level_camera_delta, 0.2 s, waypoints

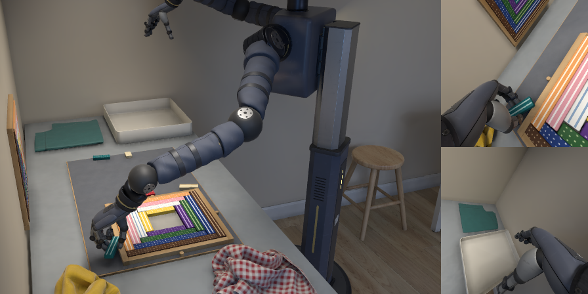R -243 373 1952, 0 100 0, -88 0 47, 96, tips 15 -12 123, 21 106 124, 4 106 125, -13 107 122, -28 104 102. L -275 751 1060, 6 100 -3, 100 -6 -3, 21, tips 15 -28 124, 24 -64 125, 7 -64 126, -10 -40 63, -21 -39 57. Base. Camera 804, 1 40 91, 100 -1 0

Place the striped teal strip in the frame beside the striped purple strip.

R500500500 L525490531497492495485t500496499i500501499m500502499r500500500l500500500 B500500500
